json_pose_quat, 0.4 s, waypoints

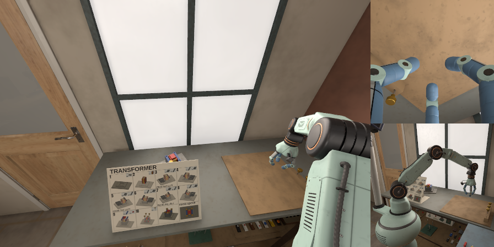R 459 -391 164, 0 2 -100, 92 39 0, 40, tips 0 -28 147, 25 14 146, -24 14 147. Base. Camera 57 199 734, 84 -11 -53, -13 -99 0
{"arm": {"position": [0.459, -0.391, 0.164], "rotation": [0.005, -0.552, -0.834, -0.006], "gripper": 0.040, "thumb": [0.000, -0.028, 0.147], "index": [0.025, 0.014, 0.146], "middle": [-0.024, 0.014, 0.147]}, "base": [0.000, 0.000, 0.000]}

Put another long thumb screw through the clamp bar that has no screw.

{"arm": {"position": [0.393, -0.539, 0.147], "rotation": [0.003, -0.498, -0.867, -0.001], "middle": [-0.025, 0.014, 0.147]}}
